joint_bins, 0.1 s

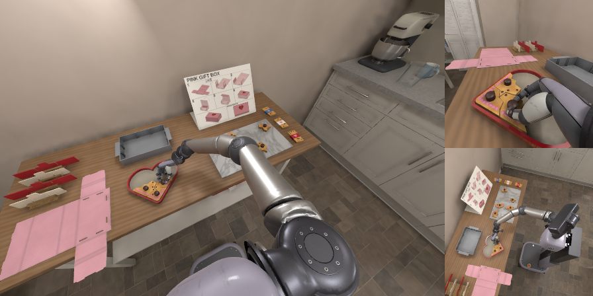R joints 79 15 61 54 -8 -46 -44, 508 88 33, -56 44 -70, 63 78 0, 9, tips 13 24 104, 13 53 105, 5 38 53, -8 36 48. Torso joints 845. Base. Camera 120 -33 661, 56 -26 -79, -42 -91 0

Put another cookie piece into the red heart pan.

128 128 128 128 128 128 128 41 128 127 128 128 129 128 128 128 128 128 128 128 128 128 128 128
